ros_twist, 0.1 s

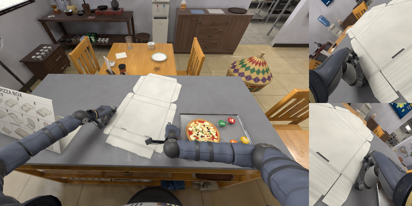R 448 -63 2, 17 -2 -99, 98 -12 17, 30, tips 13 16 107, 16 77 107, 6 43 74, -10 40 66, -21 39 60. L 557 292 2, 16 -8 -98, -88 45 -18, 29, tips 13 -17 107, 16 -77 107, 6 -44 74, -10 -40 66, -21 -39 59. Base. Camera 129 3 678, 64 2 -77, 4 -100 0

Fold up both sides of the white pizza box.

right_twist: {linear: {x: -0.092, y: -0.023, z: -0.001}, angular: {x: -0.02, y: 0.02, z: 0.18}}
right_gripper: {position: 0.030}
right_thumb: {thumb_x: 0.012, thumb_y: 0.002, thumb_z: -0.002}
right_index: {index_x: 0.000, index_y: 0.000, index_z: 0.000}
right_middle: {middle_x: 0.000, middle_y: 0.000, middle_z: 0.000}
right_ring: {ring_x: 0.000, ring_y: 0.000, ring_z: 0.000}
right_little: {little_x: 0.000, little_y: 0.000, little_z: 0.000}
left_twist: {linear: {x: -0.157, y: -0.009, z: 0.002}, angular: {x: 0.07, y: 0.01, z: 0.13}}
left_gripper: {position: 0.029}
left_thumb: {thumb_x: 0.000, thumb_y: 0.000, thumb_z: 0.000}
left_index: {index_x: 0.000, index_y: 0.000, index_z: 0.000}
left_middle: {middle_x: 0.000, middle_y: 0.000, middle_z: 0.000}
left_ring: {ring_x: 0.000, ring_y: 0.000, ring_z: 0.000}
left_little: {little_x: 0.000, little_y: 0.000, little_z: 0.000}
cmd_vel: {linear: {x: 0.000, y: 0.000}, angular: {z: 0.00}}
